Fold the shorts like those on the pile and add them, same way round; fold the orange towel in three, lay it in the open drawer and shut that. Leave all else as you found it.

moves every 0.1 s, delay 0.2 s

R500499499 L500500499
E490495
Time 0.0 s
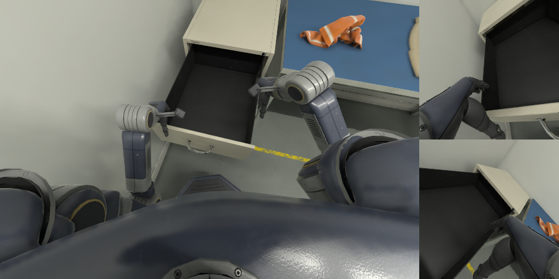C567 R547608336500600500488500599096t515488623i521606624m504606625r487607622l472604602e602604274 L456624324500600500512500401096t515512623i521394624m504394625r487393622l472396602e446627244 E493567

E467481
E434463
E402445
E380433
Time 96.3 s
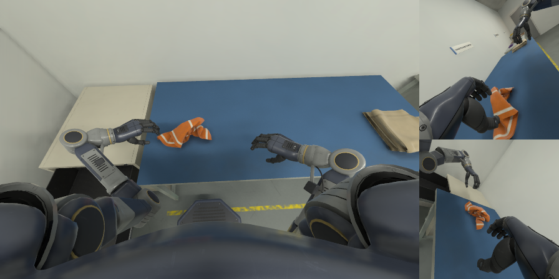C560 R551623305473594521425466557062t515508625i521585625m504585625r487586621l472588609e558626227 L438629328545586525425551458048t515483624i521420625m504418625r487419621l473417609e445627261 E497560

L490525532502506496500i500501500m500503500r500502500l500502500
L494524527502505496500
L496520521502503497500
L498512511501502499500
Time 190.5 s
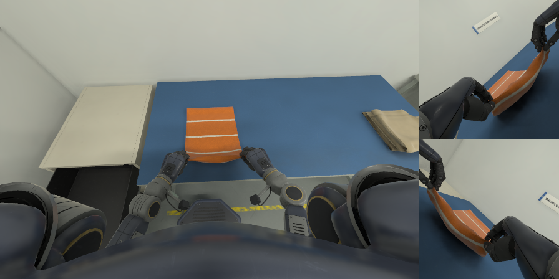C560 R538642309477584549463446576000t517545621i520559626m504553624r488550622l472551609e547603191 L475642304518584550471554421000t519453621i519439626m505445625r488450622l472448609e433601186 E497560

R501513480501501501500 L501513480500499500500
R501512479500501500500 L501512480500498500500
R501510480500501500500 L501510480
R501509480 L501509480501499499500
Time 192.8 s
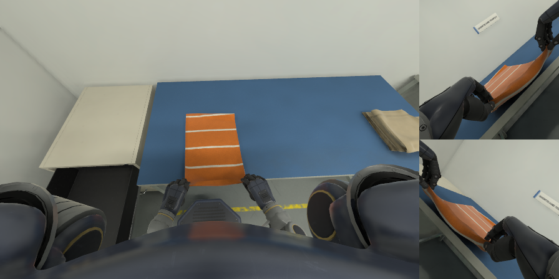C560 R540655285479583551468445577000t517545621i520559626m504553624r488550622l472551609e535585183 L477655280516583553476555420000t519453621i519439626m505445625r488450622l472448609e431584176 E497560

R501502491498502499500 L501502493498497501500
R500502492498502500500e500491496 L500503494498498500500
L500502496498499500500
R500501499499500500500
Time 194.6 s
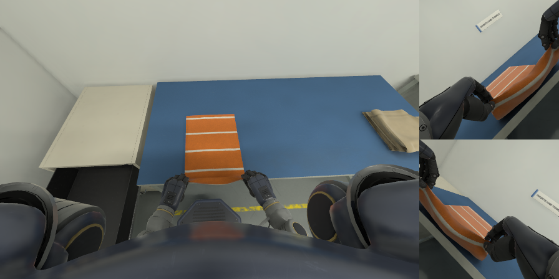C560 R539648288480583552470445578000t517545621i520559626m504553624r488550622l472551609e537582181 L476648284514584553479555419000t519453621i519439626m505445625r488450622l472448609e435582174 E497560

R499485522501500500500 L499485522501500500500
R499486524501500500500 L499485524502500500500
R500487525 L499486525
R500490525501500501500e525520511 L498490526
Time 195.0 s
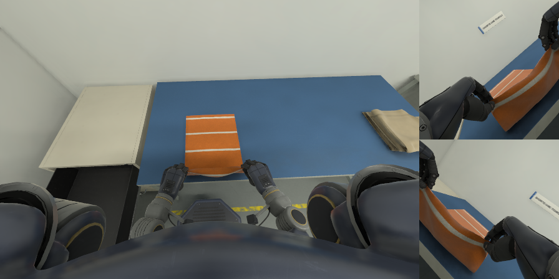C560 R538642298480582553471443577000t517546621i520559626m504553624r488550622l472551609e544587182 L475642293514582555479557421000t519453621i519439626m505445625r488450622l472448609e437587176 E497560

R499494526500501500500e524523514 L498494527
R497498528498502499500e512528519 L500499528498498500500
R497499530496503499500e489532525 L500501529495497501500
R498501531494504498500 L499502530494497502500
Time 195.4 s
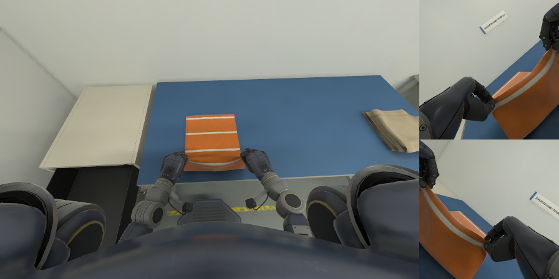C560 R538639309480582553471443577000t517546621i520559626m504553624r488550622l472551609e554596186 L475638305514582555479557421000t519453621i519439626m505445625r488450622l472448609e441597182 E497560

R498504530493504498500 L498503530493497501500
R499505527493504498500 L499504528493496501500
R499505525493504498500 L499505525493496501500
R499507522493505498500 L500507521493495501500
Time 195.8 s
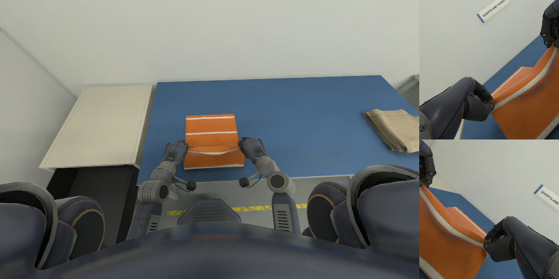C560 R537640322485587547474450583000t517545621i520559626m504553624r488550622l472551609e546610199 L474640318510587548482549415000t519453621i519440626m505445625r488450622l472448609e456610193 E497560

R499510519492505498500 L500509519493494501500
R499512517493505498500 L499511517493494501500
R499513516493506498500 L499513516493495501500
R499513514493505498500 L500513514493496501500
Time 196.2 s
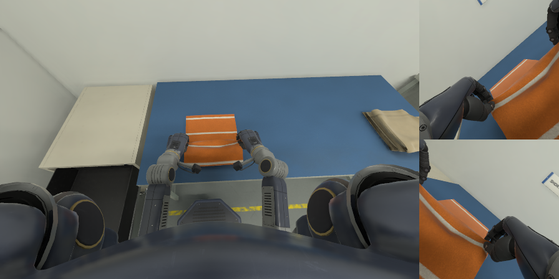C560 R536644331490592538479461590000t517545621i520559626m504553624r488550622l472551609e541619212 L474644327505592538489539408000t518453621i519440626m505445625r488450622l472448609e465617205 E497560

R499513513494505498500 L500513513494495500500
R499513511494505499500 L500513511494495500500
R499513509494504499500 L500513510494496500500
R499512508494503499500 L500512508494497500500
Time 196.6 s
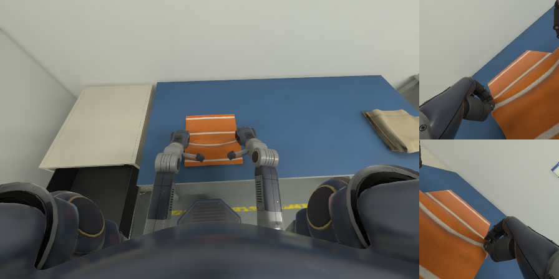C560 R536649336495595530484470594000t517545621i520559626m504553624r488550622l472551609e542623221 L473649332502595530494530405000t518453621i519440626m505445625r488450622l472448609e465622216 E497560

R499512507495503499500 L500512507495497500500
R499511506495503500500 L500511506496497500500
R499510505496502500500 L500510505496498500500
R500506502 L500506502
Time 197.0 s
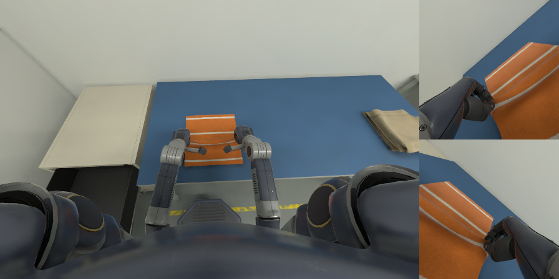C560 R536656340498598520490479597000t517545621i520559626m504553624r488550622l472551609e545626228 L473656336500598520500520402000t518453621i519440626m505445625r488450622l472448609e460626224 E497560

L499502500499500500500
hold
hold
hold
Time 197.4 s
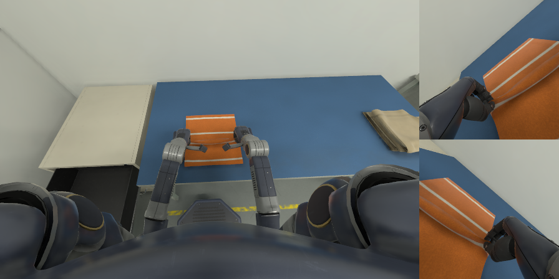C560 R536658341498598518491482598000t517545621i520559626m504553624r488550622l472551609e547627231 L473658337500599517501517401000t518453621i519440626m505445625r488450622l472448609e457627227 E497560

hold
L500499498
R500499498
hold
L500499499
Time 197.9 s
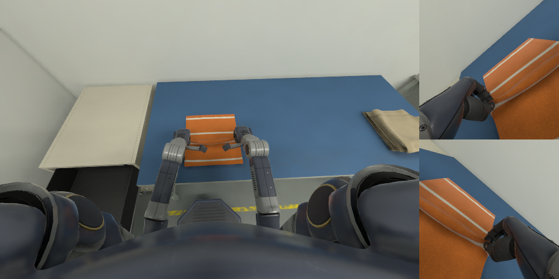C560 R536658341498598518491482598000t517545621i520559626m504553624r488550622l472551609e547627231 L473658337500599517501517401000t518453621i519440626m505445625r488450622l472448609e457627227 E497560

hold
hold
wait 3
R500496494 L500496494
R501492489 L500492489
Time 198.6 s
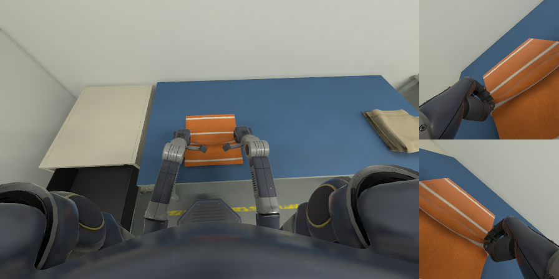C560 R536658341498598518491482598000t517545621i520559626m504553624r488550622l472551609e547627231 L473658337500599517501517401000t518453621i519440626m505445625r488450622l472448609e458627227 E497560

R501489486 L500489486
R501488485 L500488484
R501489486499501500500 L501489485
R500491488 L500491488
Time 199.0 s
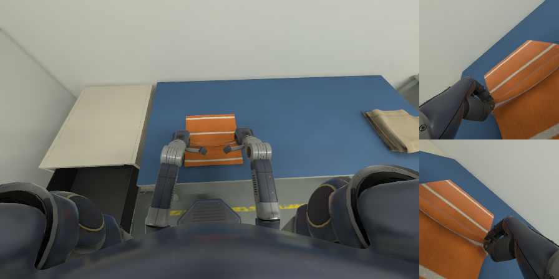C560 R536654337498598518491482598000t517545621i520559626m504553624r488550622l472551609e545626227 L473654333500598517501517402000t518453621i519440626m505445625r488450622l472448609e461626223 E497560

R500494493 L500495493
hold
hold
hold
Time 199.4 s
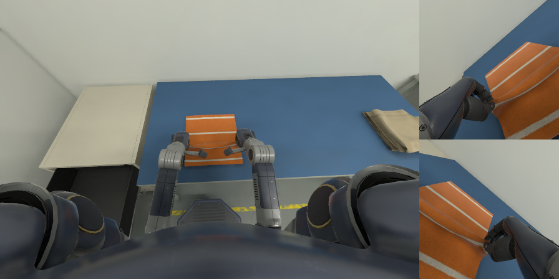C560 R536651333498599517492483598000t517545621i520559626m504553624r488550622l472551609e543624224 L473651329500598517501517402000t518453621i519440626m505445625r488450622l472448609e464624219 E497560

hold
hold
R500501502 L500501502
R499503505 L500502505
R499504507 L499504507
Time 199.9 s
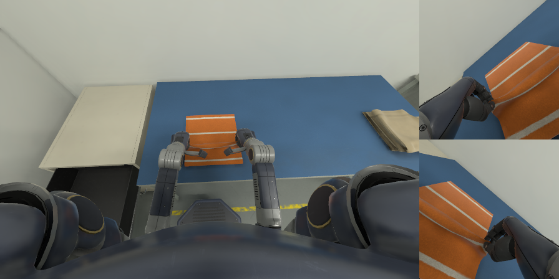C560 R536651333498599517492483598000t517545621i520559626m504553624r488550622l472551609e543624224 L473651329500599517501517401000t518453621i519440626m505445625r488450622l472448609e464624219 E497560

R500505508 L499505509
R500506508 L500506509
R499507508 L499506509
R500508508 L499507508
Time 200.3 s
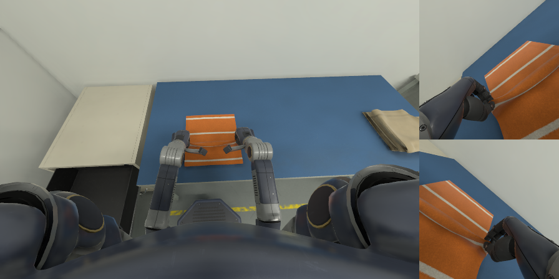C560 R536654337498599517492483598000t517545621i520559626m504553624r488550622l472551609e545626227 L473654332500599517501517401000t518453621i519440626m505445625r488450622l472448609e462625222 E497560

R500509507 L500508508
R500509506 L500509507500499500500
R499509506 L499510506
R499510506 L499510506
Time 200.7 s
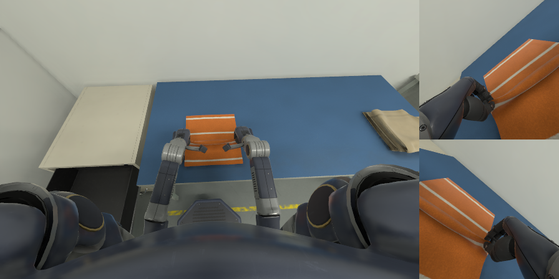C560 R536658340498599517492483598000t517545621i520559626m504553624r488550622l472551609e546627230 L473657336500599517501517401000t518453621i519440626m505445625r488450622l472448609e458627226 E497560

R499510505501501500500 L500510505
R500509504 L500510504500499500500
R500509503 L499509503
R500508502 L499508502
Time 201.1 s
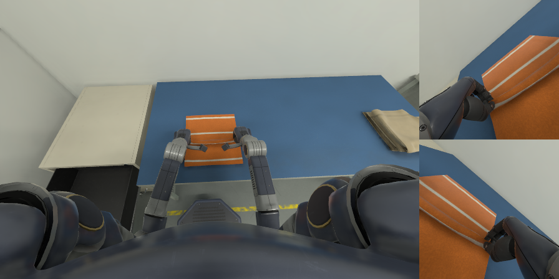C560 R536662343498598518493482598000t517545621i520559626m504553624r488550622l472551609e548627232 L473662339499599517502517401000t518453621i519440626m505445625r488450622l472448609e455628229 E497560

R500507501 L500507502
L500503501501499500500
hold
L500500498500500500500
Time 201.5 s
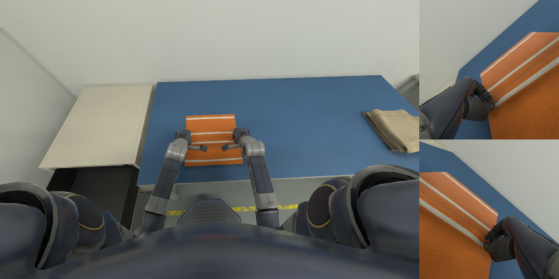C560 R536666344498598518493482598000t517545621i520559626m504553624r488550622l472551609e548627233 L473665341499599517503517402000t518453621i519440626m505445625r488450622l472448609e454628231 E497560

hold
hold
R499500500t503527485 L500500500
R499500501t501519491i500481493m501495498r499502500l500502500 L500499501t500482491i501519493m500506497r500498500l500498500
R500499502t499503499i501492497m500501500r499507500l499506500 L500499501t498499499i502509497m500501499r500494500l500495500
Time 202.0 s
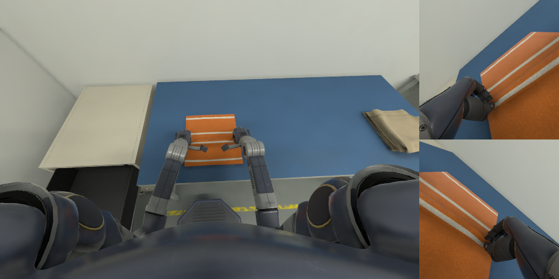C560 R536666344498598518493482598000t517545621i520559626m504553624r488550622l472551609e548627233 L473665341499598517503517402000t518453621i519440626m505445625r488450622l472448609e454628230 E497560

R500499502t498491503i501499499m500506501r500511500l500507500 L500499501t497511503i502502499m500496501r500490500l500491500
R500499502t497486503i500502499m500508501r501508499l500509500 L500499502t496515503i501499499m500493500r500490500l500494500
R500499502i499500499r500505500l501506500 L500499502t495515503i500500499r500494500l500494500
R500499501t497485501i500505499m500507500r500506500l500508500 L499499502t496515501i500495499m500493500r500495500l500493500
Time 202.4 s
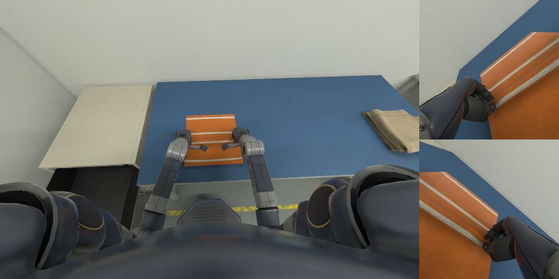C560 R536665345498598518493482598002t517541623i521559626m504557625r487558622l472557609e549628234 L473665341499599517503517402001t518459623i521441626m504443625r488443622l472442609e453628231 E497560

R499500501i500503500m500503500r500504500l500504500 L500499502i500497500m500497501
R499500501t498487500i500506500m500504500r500506500l500506500 L500499502t498512500i500495500m500496500r500495500l500494500
R500500502t499489500m500503500r500504500l500505500 Lt499510500i500495501m500497500r500495500l500495500
R500500502t499488500i500505500m500504500r500505500l500505500 L500500501t499509500i500495500m500496500r500495500l500495500
